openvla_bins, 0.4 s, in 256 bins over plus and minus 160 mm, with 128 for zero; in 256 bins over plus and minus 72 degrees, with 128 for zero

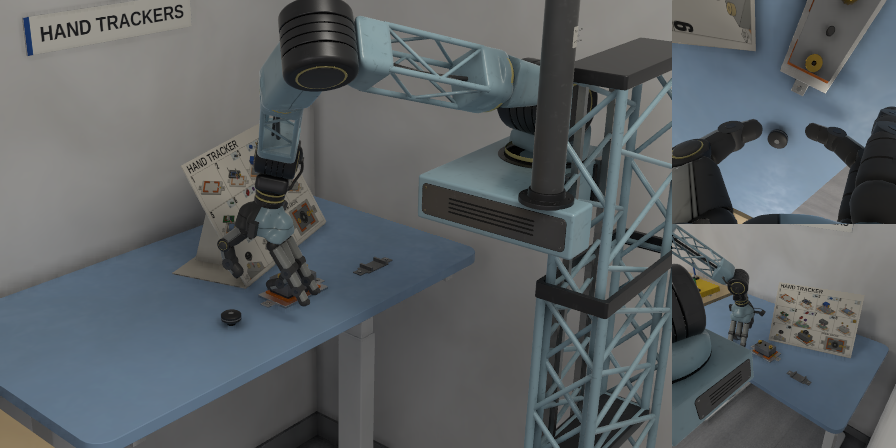R -169 114 2026, -20 89 41, 91 32 -26, 54, tips 0 -40 163, 30 122 159, 0 38 165, -30 124 157. Base. Camera 1791, 0 -93 -38

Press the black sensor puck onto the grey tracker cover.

102 151 106 130 92 97 91 128 128 128 128 128 128 128 128 128 128 128 128 128 128 128
